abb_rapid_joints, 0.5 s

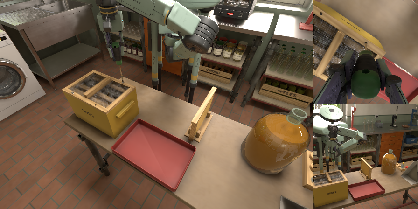R joints -20 121 54 106 46 109 -113, 453 -253 365, -2 -1 -100, -14 99 -1, 31. Torso joints 602. Base. Camera 1078 -5 686, -70 -9 -71, -12 99 -1
MoveAbsJ [-20.2,121.5,53.9,105.9,46.1,109.1,-112.7], vmax, fine, tool0;
g_MoveTo 30.6;
Set_torso [601.6];
Set_base [0.0,0.0,0.0];

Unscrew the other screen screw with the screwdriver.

MoveAbsJ [-22.6,123.8,54.6,106.4,45.2,106.5,-158.4], vmax, fine, tool0;
g_MoveTo 14.8;
Set_torso [600.1];
Set_base [0.0,0.1,0.0];
